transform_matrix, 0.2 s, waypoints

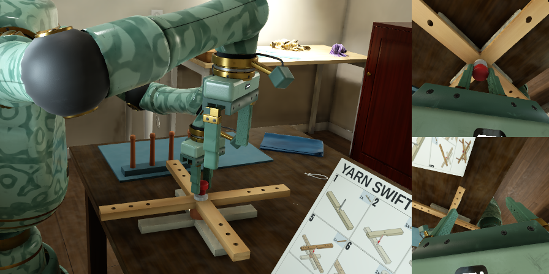R 419 -379 317, 0 0 -100, -66 -75 1, 110. L 465 -70 98, 0 0 -100, -81 -59 0, 32. Base. Camera 194 -1036 585, 26 90 -34, 97 -25 5
right matrix: 0.748 -0.664 -0.004 0.419 -0.664 -0.748 -0.005 -0.379 0.000 0.007 -1.000 0.317; gripper: 0.110
left matrix: 0.588 -0.809 0.002 0.465 -0.809 -0.588 0.001 -0.070 0.000 -0.002 -1.000 0.098; gripper: 0.032
base: 0.000 0.000 0.000

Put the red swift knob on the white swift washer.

right matrix: 0.751 -0.661 -0.004 0.419 -0.661 -0.751 -0.006 -0.379 0.001 0.008 -1.000 0.317
left matrix: 0.954 -0.298 0.003 0.465 -0.298 -0.954 0.002 -0.070 0.002 -0.003 -1.000 0.098; gripper: 0.044
base: 0.000 0.000 -0.001
